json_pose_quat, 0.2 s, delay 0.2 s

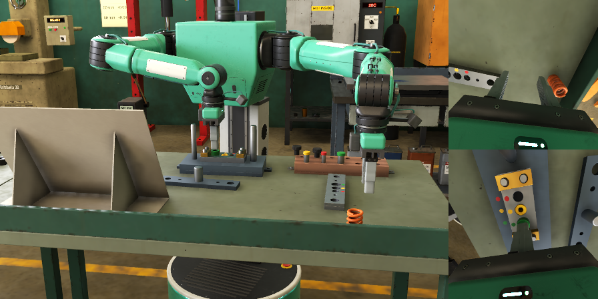R 454 146 76, 0 1 -100, 96 26 0, 0. L 679 640 94, 0 0 -100, 97 26 0, 55. Base. Camera 1781 804 474, -87 -41 -27, -42 91 -2
{"right": {"position": [0.454, 0.146, 0.076], "rotation": [0.003, -0.607, -0.795, -0.004], "gripper": 0.000}, "left": {"position": [0.679, 0.640, 0.094], "rotation": [0.002, 0.608, 0.794, 0.001], "gripper": 0.055}, "base": [0.000, 0.000, 0.000]}

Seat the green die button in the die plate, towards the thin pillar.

{"right": {"position": [0.453, 0.147, 0.060]}}
